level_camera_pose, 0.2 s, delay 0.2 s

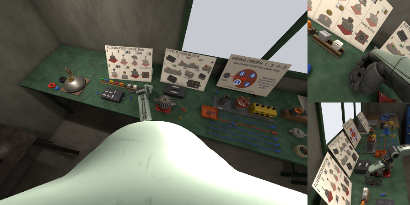R -62 898 594, 0 100 2, 27 -2 96, 49, tips 20 21 149, 31 88 150, 8 90 150, -13 49 79. Camera 918, 0 87 50, 100 0 0
R484725398500600502527498596049t500500500i500500500m500500500r500500500

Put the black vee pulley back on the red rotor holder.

R484724398501600502527498596030t501516497i499489498m500492498r500500496
